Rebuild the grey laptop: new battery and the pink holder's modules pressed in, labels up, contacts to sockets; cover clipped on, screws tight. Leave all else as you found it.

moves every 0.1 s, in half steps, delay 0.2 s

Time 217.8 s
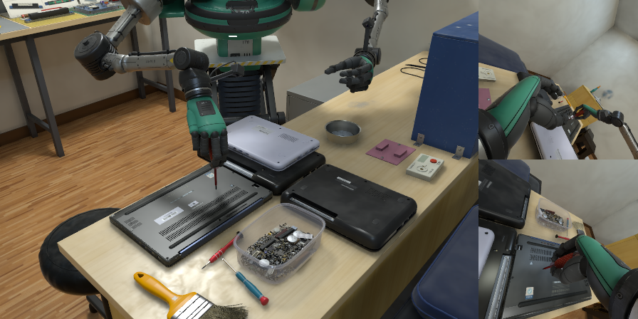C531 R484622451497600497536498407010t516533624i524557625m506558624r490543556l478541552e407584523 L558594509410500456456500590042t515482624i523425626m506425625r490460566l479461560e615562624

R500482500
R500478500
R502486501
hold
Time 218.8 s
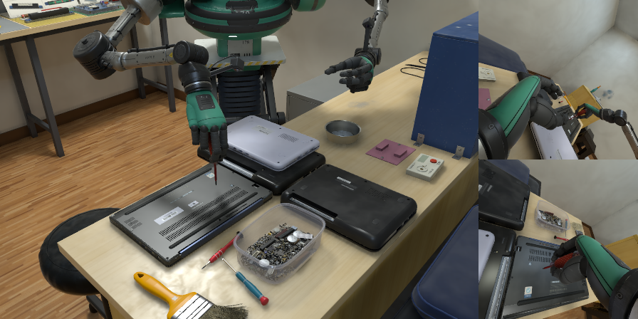C531 R484619451497600497536498407010t516533624i524557625m506558625r490543556l478541551e406583523 L558594508410500456456500590042t515482624i523425626m506425625r490460566l479461560e615562624

R539496496500456503500
R566498494500446503500
R587500491500444500500
R598504489500444500500
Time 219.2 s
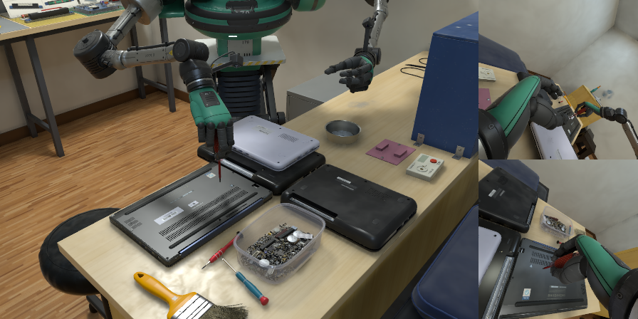C531 R488617451496600497550499414010t516533624i524557625m506558625r490543556l478541551e408582521 L558594509410500456456500590042t515482624i523425626m506425625r490460566l479461560e615562624

R596508490500446500500
R577510493499446502500
R555510496497448500500
R528504497498466499500
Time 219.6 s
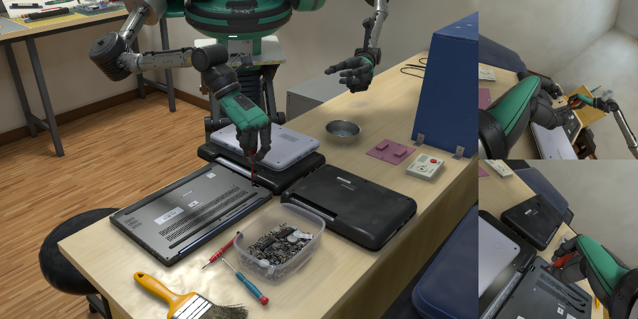C531 R507618449497600496580500440010t516533624i524557625m506558625r490543556l478541551e421581513 L558595508410500456456500590042t515482624i523425626m506425625r490460566l479461560e615562624

hold
hold
R499500502
hold
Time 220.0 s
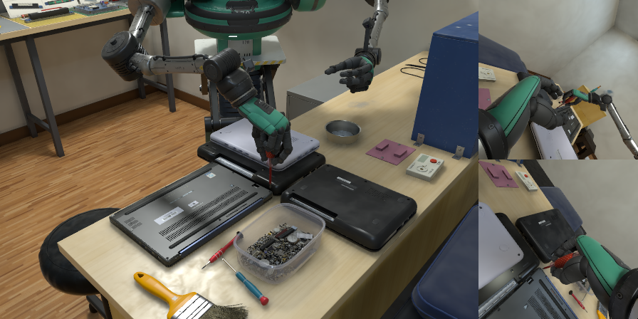C531 R515619448498600495593500462010t516533624i524557625m506558625r490543556l478541551e429580510 L558595508410500456456500590042t515482624i523425626m506425625r490460566l479461560e615562624

hold
R500500500
hold
hold
R500500500
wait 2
R500488500
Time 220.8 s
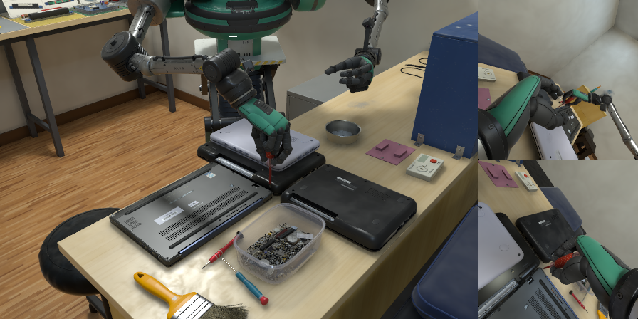C531 R515620448498600495592500462010t516533624i524557625m506558625r490543556l478541551e428581510 L558595508410500456456500590042t515482624i523425626m506425625r490460566l479461560e615562624

R499480502
R499488502
R499504502501500498500
R500510500
R498510499
